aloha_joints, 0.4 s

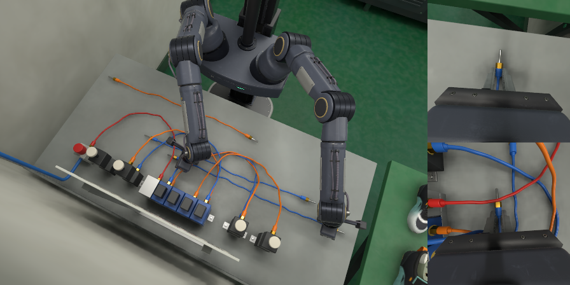R joints -29 74 -7 54 -33 75 127, 583 -24 15, 2 -39 -92, -100 -6 0, 13. L joints 28 59 -4 44 -40 60 77, 577 601 15, -1 39 -92, 100 2 0, 15. Torso joints 525. Base. Camera 812 226 1060, -32 -15 -94, -43 90 0
[0.493, 1.031, -0.066, 0.770, -0.691, 1.041, 1.346, 0.14, -0.498, 1.286, -0.122, 0.945, -0.584, 1.301, 2.224, 0.12, 0.525, 0.000, 0.000, 0.000]

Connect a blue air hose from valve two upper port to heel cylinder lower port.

[0.490, 1.021, -0.064, 0.767, -0.687, 1.053, 1.340, 0.00, -0.515, 1.307, -0.119, 0.908, -0.576, 1.328, 2.230, 0.00, 0.525, 0.000, 0.000, 0.000]
